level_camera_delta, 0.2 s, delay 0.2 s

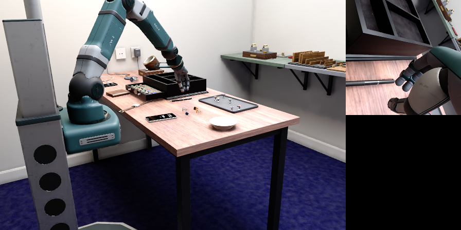R 45 348 1477, 15 99 -3, 41 -4 91, 24, tips 15 28 124, 21 66 126, 4 66 126. Base. Camera 419, -1 31 95, 100 3 0

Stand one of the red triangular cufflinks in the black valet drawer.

R605501498498512498499t500500500i500500500m500500500 B500500500
